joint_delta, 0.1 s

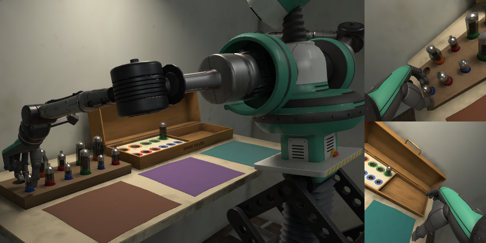R joints 12 111 6 127 87 -57 45, 459 -305 1039, 0 0 -100, 100 0 0, 96, tips 15 -12 123, 21 106 124, 4 106 125, -13 107 122, -28 104 102. L joints 74 87 -81 85 88 -37 2, 515 545 843, 0 1 -100, -100 -5 0, 42, tips 15 -18 125, 24 -76 125, 6 -75 125, -10 -40 66, -21 -39 59. Torso joints 225. Base. Camera -399 932 1209, 66 -72 -21, -73 -68 2

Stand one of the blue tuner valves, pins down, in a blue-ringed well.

L500500500500500500500493t500494500i500505500m500505500r500500500l500500500 B500500500
